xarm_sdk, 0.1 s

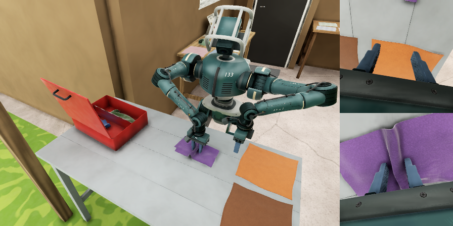R 417 39 14, 0 0 -100, -2 -100 0, 32. L 386 238 124, 0 -1 -100, -100 -1 0, 60. Base. Camera 1115 339 833, -66 -45 -60, -55 84 -2
right.set_servo_cartesian([417.2, 38.7, 14.2, -180.0, -0.1, -1.3])
right.set_gripper_position(248)
left.set_servo_cartesian([385.6, 238.5, 123.6, -179.8, -0.7, -89.5])
left.set_gripper_position(466)
base.move(0.0, 0.0, 0.0)

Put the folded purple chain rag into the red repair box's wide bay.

right.set_servo_cartesian([417.3, 37.7, 13.2, -180.0, -0.1, -1.3])
right.set_gripper_position(163)
left.set_servo_cartesian([385.7, 238.4, 123.7, -179.9, -0.7, -89.5])
base.move(0.0, -0.2, 0.0)
